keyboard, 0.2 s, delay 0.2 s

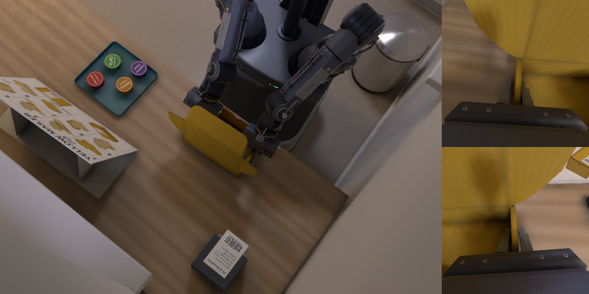R -17 1489 569, -40 77 -50, -83 -8 56, 17. L 161 1487 449, -35 76 -55, -83 3 56, 17. Base. Camera 1513, 5 95 32, 100 -5 0

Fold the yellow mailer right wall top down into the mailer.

R> d1 r1 s1
